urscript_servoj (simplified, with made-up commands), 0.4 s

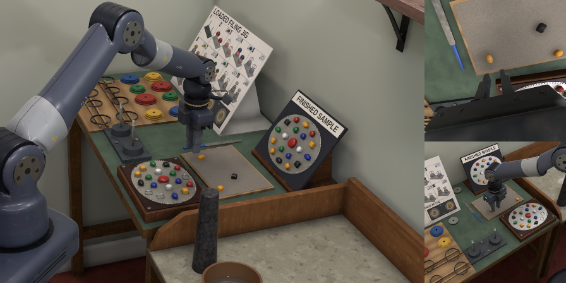R joints 17 59 58 0 64 20, 619 -167 61, -1 0 -100, -60 -80 0, 24. Torso joints 505. Camera -943 -818 972, 83 32 -47, 39 -92 7
servoj([0.2920, 1.0220, 1.0039, 0.0018, 1.1211, 0.3458])
rq_move(200)
set_torso([0.505])

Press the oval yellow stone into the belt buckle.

servoj([0.3025, 1.1372, 0.8480, 0.0034, 1.1560, 0.2931])
